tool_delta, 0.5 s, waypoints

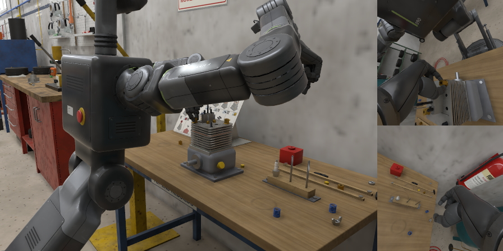R 301 121 871, 0 100 0, 93 0 37, 15, tips 15 26 124, 15 68 125, 6 43 74, -10 41 66, -21 40 59. L 21 265 1174, 23 97 -11, 45 0 89, 3, tips 15 -34 124, 16 -61 125, 6 -44 65, -10 -41 57, -21 -41 52. Base. Camera 1233, 0 24 97, 100 1 0

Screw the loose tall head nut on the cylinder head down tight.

R500500499t500500500i500500500m500500500r500500500l500500500 L500501500514500553497t501488496i502514496m500499498r500498498l500500499 B500500500
